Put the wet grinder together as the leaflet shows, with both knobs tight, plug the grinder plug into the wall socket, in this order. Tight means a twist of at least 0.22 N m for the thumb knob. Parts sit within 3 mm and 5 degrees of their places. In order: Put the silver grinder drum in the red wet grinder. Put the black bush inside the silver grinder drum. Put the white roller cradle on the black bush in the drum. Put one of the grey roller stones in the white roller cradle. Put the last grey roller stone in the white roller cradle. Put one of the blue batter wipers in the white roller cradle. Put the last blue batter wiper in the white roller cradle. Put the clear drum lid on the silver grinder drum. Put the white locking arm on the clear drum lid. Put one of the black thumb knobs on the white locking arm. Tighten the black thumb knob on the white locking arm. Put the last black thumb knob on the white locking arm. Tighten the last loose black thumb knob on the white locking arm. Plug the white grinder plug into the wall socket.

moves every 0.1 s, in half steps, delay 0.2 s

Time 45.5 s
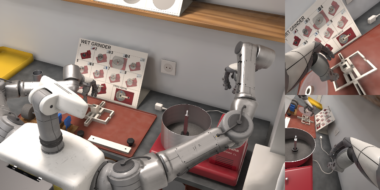C536 R598719560500600500449500586020t516533634i526569635m507569635r489543572e578694464 L437776616500600499461499408058t513486634i525412636m507412636r489456571e343726559

hold
L499498497
hold
L502498497
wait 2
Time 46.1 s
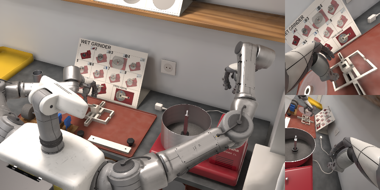C536 R598719560500600500449500586020t516533634i526569635m507569635r489543572e578694464 L437776616500600499461499408058t513486634i525412636m507412636r489456571e343727559

hold
L510498488
L520496477
L525494473
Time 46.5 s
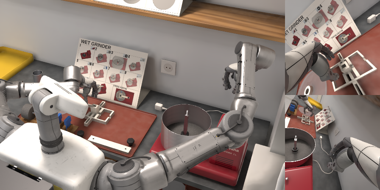C536 R598719560500600500449500586020t516533634i526569635m507569635r489543572e578694464 L438776616500600499461499408058t513486634i525412636m507412636r489456571e343727559

L522496476502498501500
L514498483
L503498492500500500500
hold
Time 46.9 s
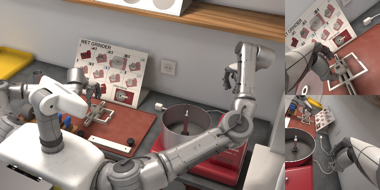C536 R598720560500600500449500586020t516533634i526569635m507569635r489543572e578694464 L443776611500600500461500408058t513486634i525412636m507412636r489456571e346729560

L498498499
L498502499t500498500i500502500m500502500
L499516497t501495500i500505500m500505500
L500532496m500505500
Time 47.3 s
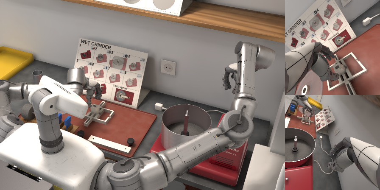C536 R598719560500600500449500586020t516533634i526569635m507569635r489543572e578694464 L443776610500600500461500408058t513486634i525412636m507412636r489456571e346729560

L500538496t501495500i500505500m500506500
L499534497t501496500i500505500m500506500
L498522499t501496500i500506500m500506500
Lt501496500i500506500m500506500
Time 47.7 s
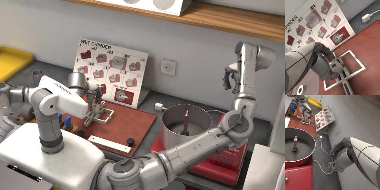C536 R598720560500600500449500586020t516533634i526569635m507569635r489543572e578694464 L443783610500600500461500408047t513481634i525418636m507418636r489456571e347733560

Lt501496500i500506500m500506500
Lt501496500i500506500m500506500
Lt501496500i500506500m500506500
Lt501496500i500506500m500506500
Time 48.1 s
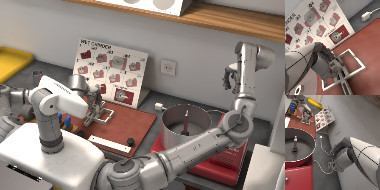C536 R598719560500600500449500586020t516533634i526569635m507569635r489543572e578694464 L443785610500600500461500408034t514476634i525425636m507426636r489456571e347734559

Lt501495500i500506500m500501500
Lt501495500i500506500
Lt500495499i500503499m500504499
L499498497t501484496i499508497m499510497r500500498
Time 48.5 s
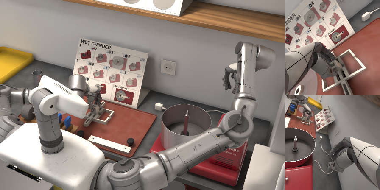C536 R598720560500600500449500586020t516533634i526569635m507569635r489543572e578694464 L443785610500600500461500408026t515473634i526431636m507430636r489456571e347734559

Lt502474491i498513494m499514494r500500497
Lt503471490i497515495m499514494r500500497
Lt503471490i497515495m499515494r500500497
Lt503471490r500500497
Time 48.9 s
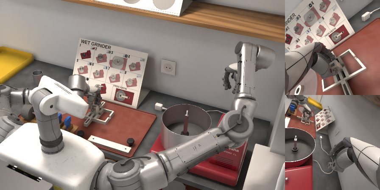C536 R598720560500600500449500586020t516533634i526569635m507569635r489543572e578694464 L443785610500600500461500408022t515471634i526433635m507432635r489456569e347734559

Lt503471490r500500497
Lt503471490r500499497
Lt503471490r500499497
L498492499t502471490r500499497
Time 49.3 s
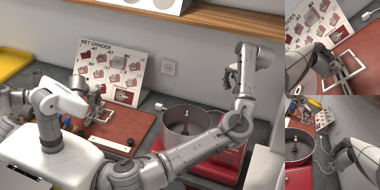C536 R598719560500600500449500586020t516533634i526569635m507569635r489543572e578694464 L443785610500600500461500408022t515471634i525433635m506433636r489456565e347734559

L499482497t502471490r500499497
L505464496t502471490
L513448492t502471490r500499498
L530430484t502471490r500499499
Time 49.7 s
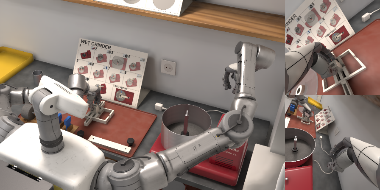C536 R598720560500600500449500586020t516533634i526569635m507569635r489543572e578694464 L443783610500600500461500408022t515471634i525432635m506433636r489455561e347734559

L547420476t502471490e545466527
L571416465500502500500t502471490e565466532
L588416457t502471490
L595418452t502471490
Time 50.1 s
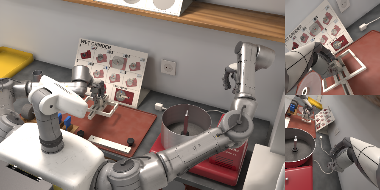C536 R598719560500600500449500586020t516533634i526569635m507569635r489543572e578694464 L451768606500600500461500408022t515471634i525433635m506433636r489454560e351728563

L598418452t502471490
L598418452t501471490
L598418452t501471490e610458519
L598420449500502500500t501471490e617452511
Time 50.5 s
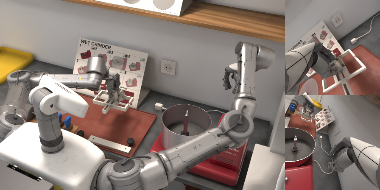C536 R598720560500600500449500586020t516533634i526569635m507569635r489543572e578693464 L471751597500600500461500408022t515471634i525433635m506433636r489453560e370722570

L598420449t501471490e615454503
L599424447t501471490e618452495
L600430445t501471490e615454489
L603440440t501471490e614458479
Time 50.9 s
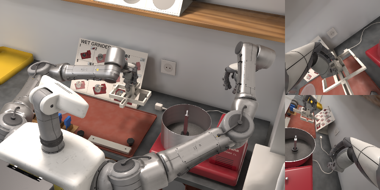C536 R598720560500600500449500586020t516533634i526569635m507569635r489543572e578693464 L493735586500600500460500408022t515471634i525433635m506433636r489453560e394713572

L603452433t501471490e608440470
L604466427501502498500t501471490e606440461
L605474423t500471490e606460454
L605484423t500471490e606478447
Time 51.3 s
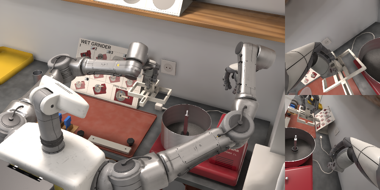C536 R599720560500600500449500586020t516533634i526569635m507569635r489543572e578694464 L516724573499600500460499408022t515471634i525433635m506433636r489453560e418701568

L603492422t500471490e607486438
L597500424t500471490e597486434
L586502430t500471490e577468436
L565504447499502497500t500471490i499515495e556458446
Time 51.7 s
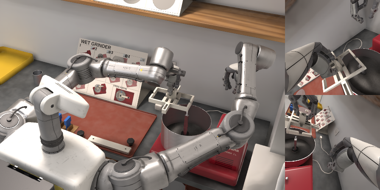C536 R599720560500600500449500586020t516533634i526569635m507569635r489543572e578693464 L539721557499600500459499409022t515471634i525433635m506433636r489453560e441694556

L543504463t500471490e535466461
L521504483t500471490e519488479
L506502494t500471489e511500490
Lt500471489
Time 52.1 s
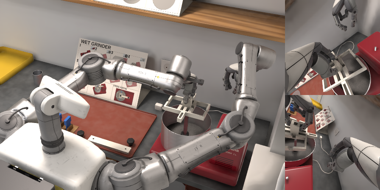C536 R599720560500600500449500586020t516533634i526569635m507569635r489543572e578693464 L552723546499600500459499409022t515471634i526433635m506433636r489453560e454686545

Lt500471490
Lt500471490
Lt500471490
Lt500471490
Lt500471490
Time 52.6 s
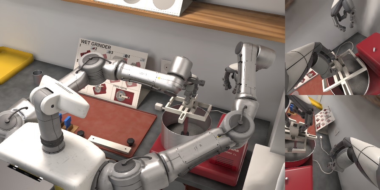C536 R599720560500600500449500586020t516533634i526569635m507569635r489543572e578693464 L553723546500600499459500409022t515471634i526433635m507433636r489453560e454686544

Lt499471490
Lt499471490
Lt499471490
Lt499471490
L494496498t499471490
L491496499t499471490
Lt499471490
Lt499471490
Lt499471490
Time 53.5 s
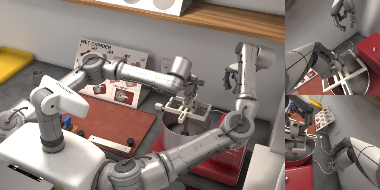C536 R599720560500600500449500586020t516533634i526569635m507569635r489543572e578693464 L552723546500600500458500409022t515471634i526433635m507433636r489453560e454686544

Lt499471490
L497500501t499471490
L497504501502498501500t499471490
L497506501t499471490
L497506501502500501500t499471490
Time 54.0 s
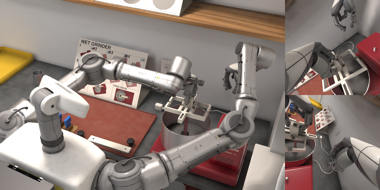C536 R599720560500600500449500586020t516533634i526569635m507569635r489543572e578693464 L552724546500600499458500409022t515471634i526433635m507433636r489453560e454686544

L497508501502500501500t499471490
L497508501t499471490i497515495
L497506501502498501500t499471490
L496506500t499471490
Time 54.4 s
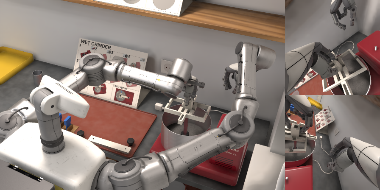C536 R599720560500600500449500586020t516533634i526569635m507569635r489543572e578693464 L552726547499600501459500409022t515471634i526433635m507433636r489453560e455687544

L496506500t499471490
L496508500t499471490
L497508498t499471490
L497508498t499471490
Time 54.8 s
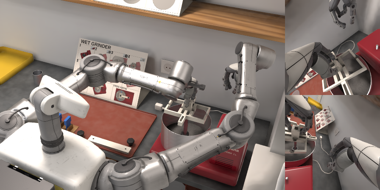C536 R599720560500600500449500586020t516533634i526569635m507569635r489543572e578693464 L552728547498600501460501408022t515471634i526433636m506433636r489453560e455688544

L497508498t499471490
L496508500t499471490
L496508500t499471490
L496508500t499471490
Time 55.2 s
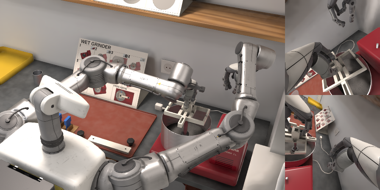C536 R599720560500600500449500586020t516533634i526569635m507569635r489543572e578693464 L552730547498600501460501408022t515471634i526433636m506433636r489453560e455690544

L497508498t499471490
L497506498t499471490
L497504498t499471490
Lt499471490
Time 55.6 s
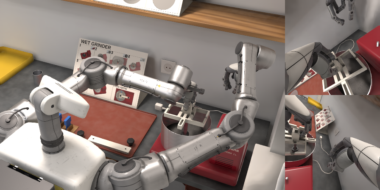C536 R599720560500600500449500586020t516533634i526569635m507569635r489543572e578693464 L552733547498600501460501408022t515471634i526433636m506433636r489453560e455691545

Lt499471490
Lt499471490
Lt499471490
L496508500t498471490
L496528500t498471490
L497546498t498471490
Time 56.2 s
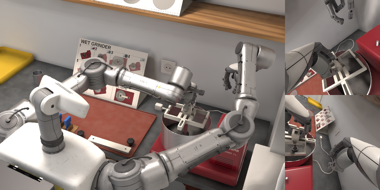C536 R599720560500600500449500586020t516533634i526569635m507569635r489543572e578693464 L552734547498600501460501408022t515471634i526433636m506433636r489453560e455692545

L498556499t498471490e502530501
L496560500t498471490
L496560500t498471490
L496552500t498471490m500514493
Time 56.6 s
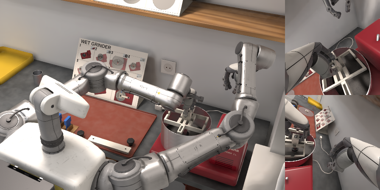C536 R599720560500600500449500586020t516533634i526569635m507569635r489543572e578694464 L553743547498600501460501408022t515471634i526433636m506433636r489453560e455697546

L496542500t498471490
L497528498t498471490
L497522498t498471490m499514494
L497512498t498471490
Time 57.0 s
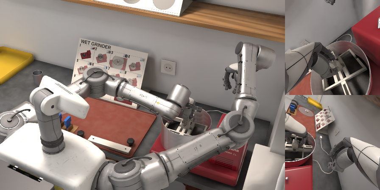C536 R599720560500600500449500586020t516533634i526569635m507569635r489543572e578694464 L552755547498600501460501408022t515471634i526433636m508433636r489453560e455704546

Lt498471490
L496498500t498471490
Lt498471490
Lt498471490
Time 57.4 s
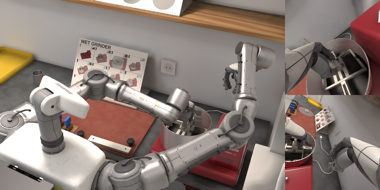C536 R599720560500600500449500586020t516533634i526569635m507569635r489543572e578694464 L552758547498600501460501408022t515471634i526433636m508433636r489453560e455706546

Lt499485496i498507498m499507497
Lt500499500i500501500m500501500
Lt500501500i500499500m500499500
hold
Lt500500499i500499500m500499500
Li500499500m500499500
Lt499504500i500494500m500495500
Lt499507500i500490499m499490499r500502505
Lt498509500i500488499m499488499r500503507
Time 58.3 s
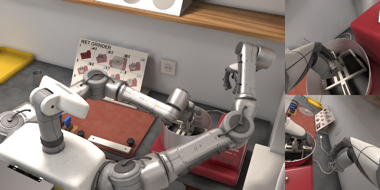C536 R599720560500600500449500586020t516533634i526569635m507569635r489543572e578694464 L552758547498600501460501408027t515474634i526431636m508431636r489453560e455706546

Lt499509500i499489500m499488500r500503507
Lt499509500i499489500m499489500r500501506
Lt498510500i500489500m500490500r500500504
Lt498510500i500489500m500490500r500500503
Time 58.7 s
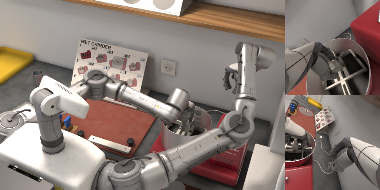C536 R599720560500600500449500586020t516533634i526569635m507569635r489543572e578694464 L552758547498600501460501408048t513483634i526419635m507418635r489456567e455706546

Lt498511500i500489500m500489500
Lt498511500i500489500m500489500
Lt498511500i500489500m500489500
Lt498511500i500492501m500489500
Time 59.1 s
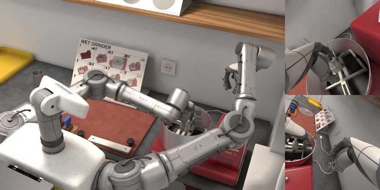C536 R599720560500600500449500586020t516533634i526569635m507569635r489543572e578694464 L552758547498600501460501408073t511495634i526405635m507405635r489457571e455706546

Lt499508499i500491500m500489500
Li500493499
hold
hold
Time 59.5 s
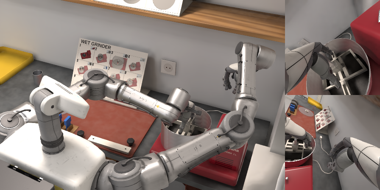C536 R599720560500600500449500586020t516533634i526569635m507569635r489543572e578694464 L552758547498600501460501408101t509509633i526392636m507391636r489457571e455706546

hold
hold
L498496499i500497499
L498492499
L497488498
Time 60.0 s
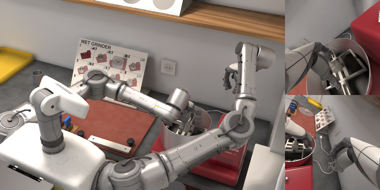C536 R599720560500600500449500586020t516533634i526569635m507569635r489543572e578694464 L552758547498600501460501408104t509510633i526390636m507387635r489457571e455706546

L496474500
L497454498e502472497
L494430498e503456495
L491410499
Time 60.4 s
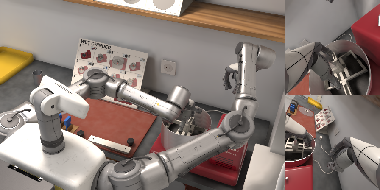C536 R599720560500600500449500586020t516533634i526569635m507569635r489543572e578694464 L552754548498600501460501408104t509510633i525389635m507387635r489457571e455705546

L479406503
L459416509
L430440516
L404464523e425484554
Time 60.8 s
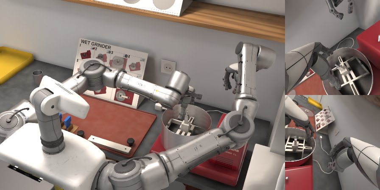C536 R599720560500600500449500586020t516533634i526569635m507569635r489543572e578694464 L550737548499600501460501408104t509510633i525389635m507387635r489457571e453695547

L386488529e409492560
L377502532
L374510533
L371512533
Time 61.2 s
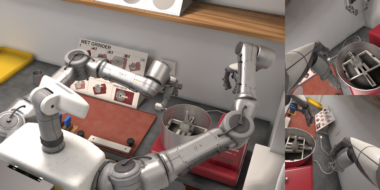C536 R598720560500600500449500586020t516533634i526569635m507569635r489543572e578693464 L530730553499600502460502408104t509510633i525389635m507387635r489457571e438690557

L372516532499500502500
L372518532e379514532
L372520532501498503500e375510524
L372524532
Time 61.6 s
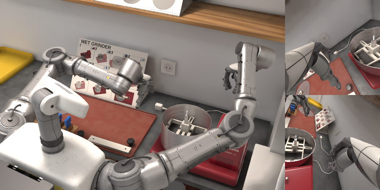C536 R599720560500600500449500586020t516533634i526569635m507569635r489543572e578694464 L503733560500600502460502409104t509510633i525389635m507387635r489457571e413694568

L375526531499500502500
L374528533
L372528532
L372528532500498500500e359508471
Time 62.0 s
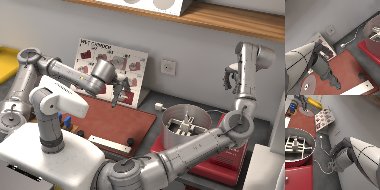C536 R599720560500600500449500586020t516533634i526569635m507569635r489543572e578694464 L477738567500600503460503408104t509510633i525389635m507387635r489457571e386697572

L375526531
L376526529
L393524526
L419518519e418518457
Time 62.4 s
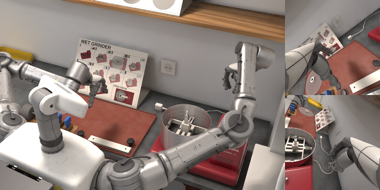C536 R598719560500600500449500586020t516533634i526569635m507569635r489543572e578693464 L451744574500600503460503408104t509510633i525389635m507387635r489457571e355699566

L438514515e440566471
Re495500511 L444512514e455596473
L434514517e452586464
L409520522e422530437
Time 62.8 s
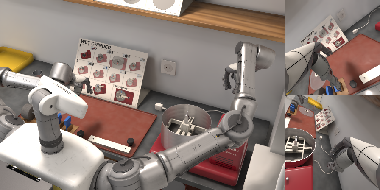C536 R598719560500600500449500586020t516533634i526569635m507569635r489543572e578694464 L434748579500600503460503408104t509510633i525389635m507387635r489457571e335704556

L387526527
L376526529
L378522530501500498500
L382530528
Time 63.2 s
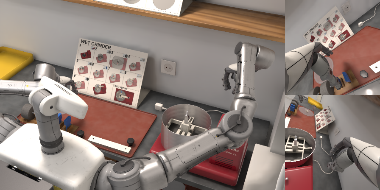C536 R598720560500600500449500586020t516533634i526569635m507569635r489543572e577694465 L414753584500600503460502408104t509510633i525389635m507387635r489457571e318710542

L393534526501498498500
L412542522
L433546516
L456544509
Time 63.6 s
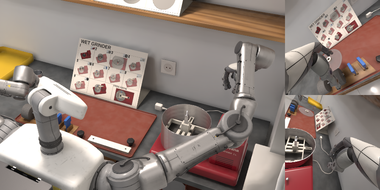C536 R598719560500600500449500586020t516533634i526569635m507569635r489543572e577694465 L390760591501600503461503408104t509510633i525389635m507387635r489457571e308682521

L475536503
L489526498
L498516496
hold
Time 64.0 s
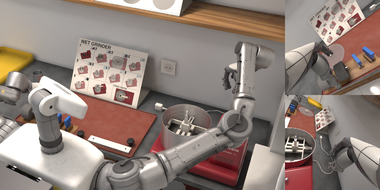C536 R598719560500600500449500586020t516533634i526569635m507569635r489543572e577694465 L382769593501600503461503408104t509510633i525389635m507387635r489457571e309677519

hold
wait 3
L500498496
hold
hold
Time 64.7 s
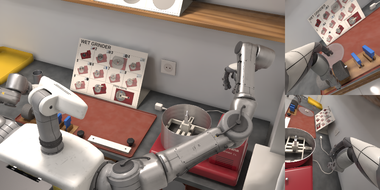C536 R598719560500600500449500586020t516533634i526569635m507569635r489543572e577694465 L382770593501600503461503408104t509510633i525389635m507387635r489457571e308679519

L502512497497502501500t500497501i500499500m500501500
L504526498493502503500t501494501i500502500m500504500
L502534501493500503500t501494501i500506500m500508500
L500534500495500504500t501496500i500504500m500505500
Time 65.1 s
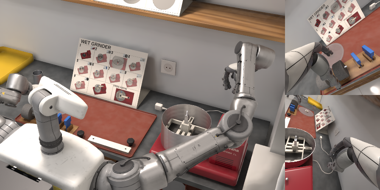C536 R598719560500600500449500586020t516533634i526569635m507569635r489543572e577694465 L382771593501600502461502408104t509510633i525389635m507387635r489457571e308681520

L499534497t501497500i500504500m500505500
L500532496t501497500i500503500m500504500
L499528497t500498500i500502500m500502500
L499524497t500488501i500506501m500506500r500499498
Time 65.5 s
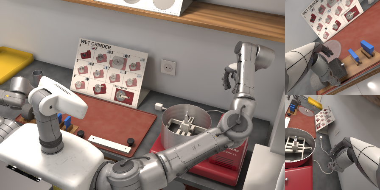C536 R598719560500600500449500586020t516533634i526569635m507569635r489543572e577694465 L383779593499600498460498408093t510503634i525395636m507394635r489457571e306691523

L499514497t500499500i500501500m500501500r500500501
Lt500493500i500503500m500504500r500500499
L499498497t499505499i500498499m500498500r500500501
hold
